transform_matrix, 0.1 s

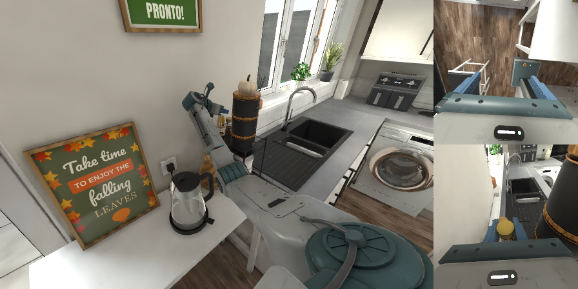R 733 -668 1268, 4 -91 -42, -100 -4 -1, 31. L 451 378 1249, 0 0 -100, 0 -100 0, 110. Camera 121 -61 1599, 63 -58 -52, -68 -74 0
right matrix: 0.013 -0.999 0.042 0.733 -0.420 -0.044 -0.907 -0.668 0.908 -0.006 -0.420 1.268; gripper: 0.031
left matrix: 1.000 0.000 -0.002 0.451 0.000 -1.000 0.000 0.378 -0.002 0.000 -1.000 1.249; gripper: 0.110

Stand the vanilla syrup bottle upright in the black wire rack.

right matrix: 0.015 -0.999 0.041 0.733 -0.421 -0.044 -0.906 -0.668 0.907 -0.004 -0.421 1.268; gripper: 0.060
left matrix: 1.000 0.000 -0.001 0.451 0.000 -1.000 0.000 0.378 -0.001 0.000 -1.000 1.249
